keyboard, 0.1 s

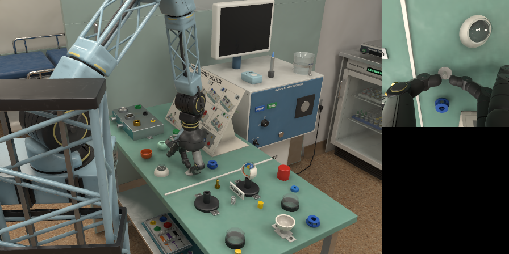R 1 773 1191, 1 100 0, -48 0 88, 14, tips 0 -20 158, 30 122 159, 0 18 160, -30 125 157. Base. Camera 790, 0 45 89, 100 0 0

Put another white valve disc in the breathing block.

> x9 thumb 0 1 0 middle 0 -1 0
